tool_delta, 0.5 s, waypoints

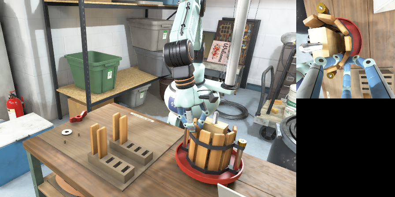R 168 366 622, 29 95 -6, -93 27 -27, 8, tips 0 -16 147, 6 8 143, -6 8 142. Base. Camera 549, 2 39 92, 100 -4 0

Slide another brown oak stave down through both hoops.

R500502499500500500506t500497499i509502503m491501503 B500500500
